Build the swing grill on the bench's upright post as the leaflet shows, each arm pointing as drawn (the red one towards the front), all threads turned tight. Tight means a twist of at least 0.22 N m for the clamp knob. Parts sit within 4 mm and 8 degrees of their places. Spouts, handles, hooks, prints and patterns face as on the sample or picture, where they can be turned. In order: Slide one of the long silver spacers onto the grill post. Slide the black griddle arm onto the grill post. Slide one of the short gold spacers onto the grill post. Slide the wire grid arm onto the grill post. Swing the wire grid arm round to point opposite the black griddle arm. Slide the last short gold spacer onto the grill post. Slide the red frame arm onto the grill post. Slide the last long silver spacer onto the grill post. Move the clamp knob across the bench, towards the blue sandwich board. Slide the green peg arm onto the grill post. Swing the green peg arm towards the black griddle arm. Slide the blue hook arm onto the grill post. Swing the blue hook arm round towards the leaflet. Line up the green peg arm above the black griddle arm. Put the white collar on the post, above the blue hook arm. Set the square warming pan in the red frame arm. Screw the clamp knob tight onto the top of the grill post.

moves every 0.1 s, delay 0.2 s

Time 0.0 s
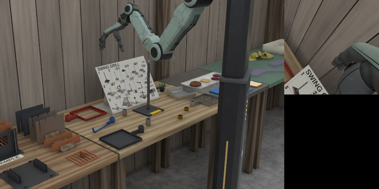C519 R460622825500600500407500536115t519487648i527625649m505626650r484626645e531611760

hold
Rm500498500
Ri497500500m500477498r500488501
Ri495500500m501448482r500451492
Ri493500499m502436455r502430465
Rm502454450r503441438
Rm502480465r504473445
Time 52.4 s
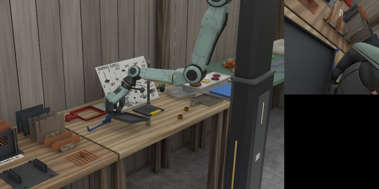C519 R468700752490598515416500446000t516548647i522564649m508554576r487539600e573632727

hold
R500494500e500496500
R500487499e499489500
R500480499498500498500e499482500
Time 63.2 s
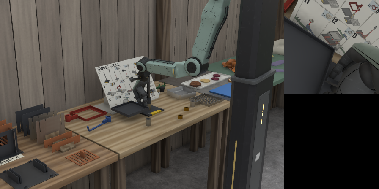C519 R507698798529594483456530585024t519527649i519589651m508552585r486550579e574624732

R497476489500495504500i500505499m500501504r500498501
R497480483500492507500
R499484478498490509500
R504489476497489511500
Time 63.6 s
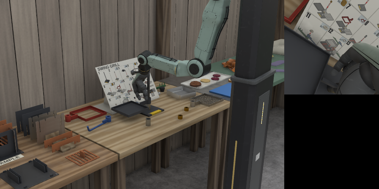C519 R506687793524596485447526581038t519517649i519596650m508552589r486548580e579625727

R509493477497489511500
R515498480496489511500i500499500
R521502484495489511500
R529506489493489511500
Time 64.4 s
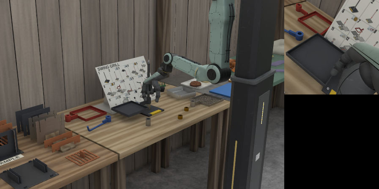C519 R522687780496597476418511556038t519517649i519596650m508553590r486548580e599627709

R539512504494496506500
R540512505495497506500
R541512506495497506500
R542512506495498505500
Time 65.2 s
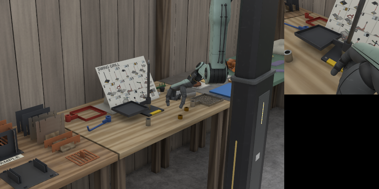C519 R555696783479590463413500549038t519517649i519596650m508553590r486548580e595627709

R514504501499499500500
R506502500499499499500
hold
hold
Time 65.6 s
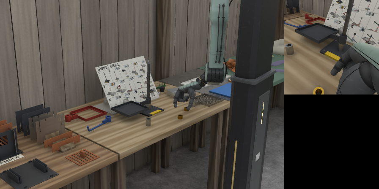C519 R565698783476588460413499549038t519517649i519596650m508553590r486548580e595627713

hold
R500500500500500500500
Rt501503500i500497500
R499503499t501505500i500495500
R499506498i500495500
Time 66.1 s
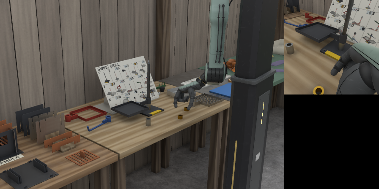C519 R565698783477588460413499549038t519517649i519596650m508553590r486548580e595627713

R498509497t500504500i500495500
R497511496t500504500i500494500
R496513494i500494500
R497514494t500504500i500494500
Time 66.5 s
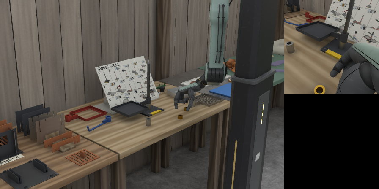C519 R564701782477588460413500549031t520521649i520590650m508553590r486548580e595627713

R497513494t500504500i501494500
R497511495t500504500i501494500
R498509495t500504500i501494500
R498507496t500504500i500494500
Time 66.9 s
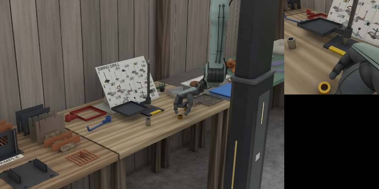C519 R562707780477588459413500549022t520527649i520582650m508553590r486548580e595627713

R498505498t500504500i500494500
R499503499499500500500t500505500i501494500
Rt500505500i501497500
Rt500504499i501496499m500500499
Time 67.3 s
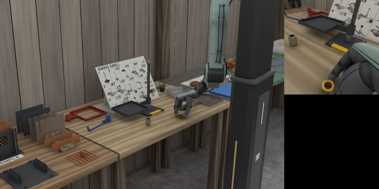C519 R562710778477588459413500549015t520530649i521576650m508553590r486548580e595627713

Rt500508498i501491497m500500496r500500497
Rt501512496i502486495r500500496
Ri502488496m500500496
Rt501514497i502487496m500500496r500500496
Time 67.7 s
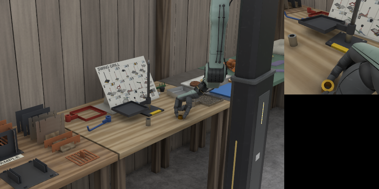C519 R561711778477588459413500549012t520532649i521573650m508553587r486548577e595627713

Rm500500496
Rm500500496r500500497
R500499500m500500496r500501497
R500497500
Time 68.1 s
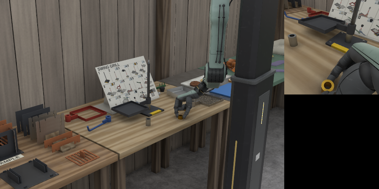C519 R561711778477588459413500549012t520532649i521573650m508553582r486548573e595627713

R499493501m500500497r500501497
R496487503m500500497r500501497
R492479507501499500500
R488471512501498500500m500501498r500501498
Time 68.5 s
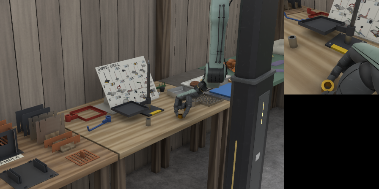C519 R561708779477588459413500549012t520532649i521573650m509553578r486549570e595627713

R484465516500497500500
R482461519499497500500
R481459521499497500500
R480458522500497501500
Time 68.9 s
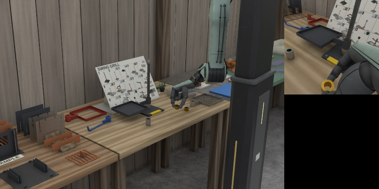C519 R554692786479589459411500546012t520532649i521573650m509554576r486551568e595627715

R480458522500497501500
R480458521499497500500
R480458522499497500500
R481458522500497501500
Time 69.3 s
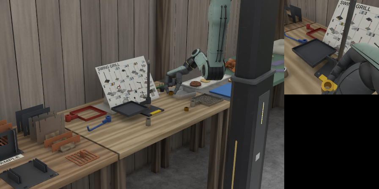C519 R546674795482589458409501541012t520532649i521573650m509554576r486551567e594627726

R481458521500497501500
R480458521500497501500
R479458521500496500500
R478458520499496500500
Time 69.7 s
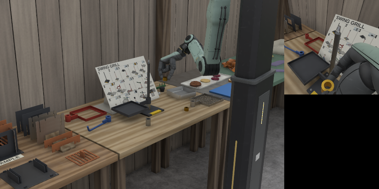C519 R537655805483589457407500537012t520532649i521573650m509554576r486551567e591624740

R477459518499497501500
R475459515500496501500t502514497r500501500
R474462510500496500500
R475469506500496500500
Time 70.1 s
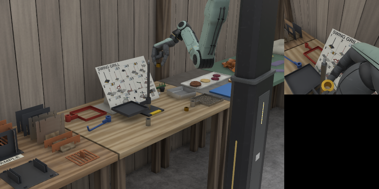C519 R527636813486588456405500531012t520532649i521573650m509554576r486551567e585618756

R479477502500496501500
R485486499
R491493498500499500500
R496496499
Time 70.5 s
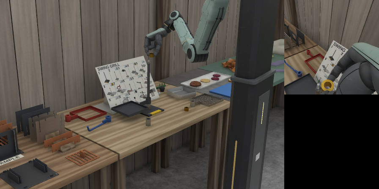C519 R518626815488588455403500526012t520532649i521573650m509554576r486552567e580614763

hold
hold
hold
hold
R500501498
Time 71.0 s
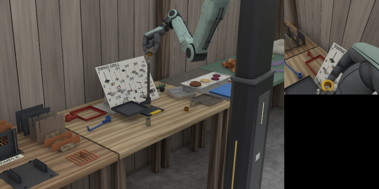C519 R517625814488588455403500525012t520532649i521573650m509554576r486552567e579613764

R499502496
R497503493499499500500
R497505491498499500500
R497508490498500499500
R497511492
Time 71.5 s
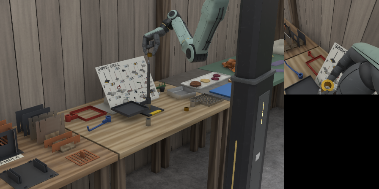C519 R516626812489588454403501525012t520532649i521573650m509554576r486552567e579614762

R498513495
R499515497
R500518499
R500522500
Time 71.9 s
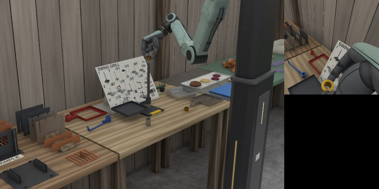C519 R515630809490587453403502525012t520532649i521573650m509554576r486552567e579616759

R500527500
R500532500500500500500
R500538500
R501543500
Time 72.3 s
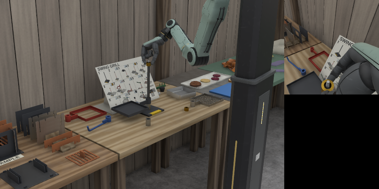C519 R515640809489587452403502525012t520532649i521573650m509554576r486552567e580617756

R501545500
R500545500
R500545500
R500544500
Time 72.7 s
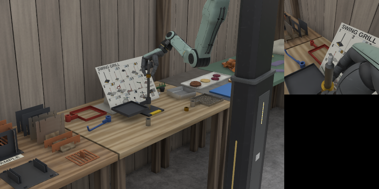C519 R515661809490587452403502524012t520532649i521573650m509554576r486552567e581619753

R500541500
R500537500
R501529500
R501521500
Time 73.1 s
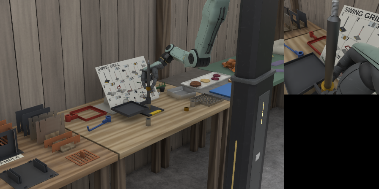C519 R515679809490587452403502524012t520532649i521573650m509554576r486552567e581619754

R500512500
R500505500
hold
hold
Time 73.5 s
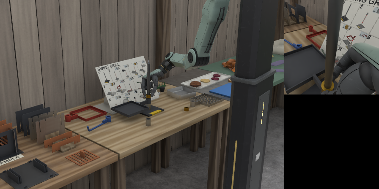C519 R515689809489587452403502525012t520532649i521573650m509554576r486552567e580618756

Rt501510498i501491498
R500500501t500504499i500497499
R500500502t500499500i500500499
R501499502i500501500
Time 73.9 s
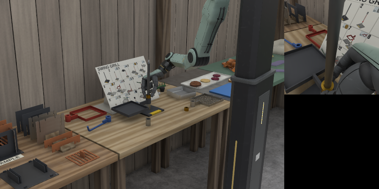C519 R515689809489587452403502525012t521532649i521574650m509554576r486552567e580618756

R501498505t500499500
R502496508t500499500i500501500
R504493512t500497500i500502500
R505492516500502500500t500494500i499508500m500500502r500498504
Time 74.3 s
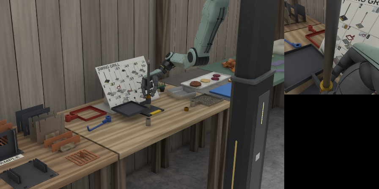C519 R515689810489587452403502525014t521531649i521575650m509554576r486552567e580617757

R507492517501505499500t499492500i498511500m500498508r500497507
R510493514501508499500t499493500i499510500m500500507r500497508
R512496509502512498500t499497500m499500507r500499507
R513499504502516498500i500503500m499500507r500500505
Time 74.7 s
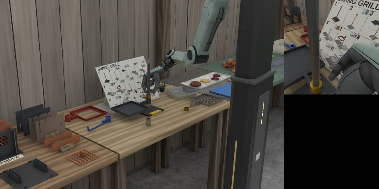C519 R518685818488588454405502530025t520525649i520584650m509553581r486549573e581616759

R514500502502517498500t500501500m500500503
R514501502502517497500t500501500m500500503r500500502
R513501502502518497500m500500502
R513501502502518497500
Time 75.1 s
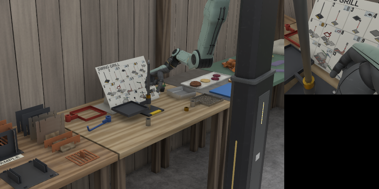C519 R523684820481589459413504549029t520523649i520589650m508553587r486548579e585620751

R514501501502518497500
R514501501502518497500
R513502502501517496500
R513502502501517496500
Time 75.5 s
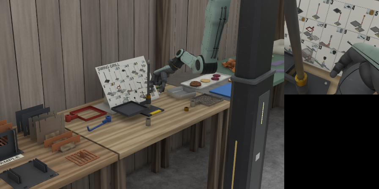C519 R530685821474591469433506574028t520523649i520589650m508553589r486548580e590625735

R513502502501518496500
R513502502501518496500
R513501502500517497500
R513501502500517497500
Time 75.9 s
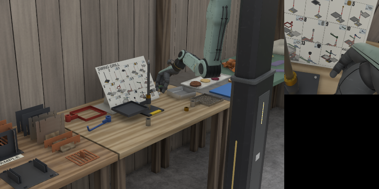C519 R536686823472593477456508589028t520523649i520589650m508553589r486548580e592626726

R513501503500517496500
R513502502500517496500
R512502502499518496500
R513502502499518496500
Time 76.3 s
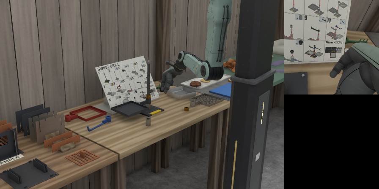C519 R542686824471595485482510598028t520523649i520589650m508553589r486548580e593627721

R513502503499517497500
R512502503499517497500
R513502503498518497500
R513502503498518497500
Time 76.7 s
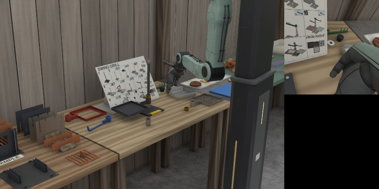C519 R547687825472596490506512599028t520523649i520589650m508553589r486548580e594627719

R512502503498517497500
R513502502497517497500
R513502503497517497500
R512502503498517497500
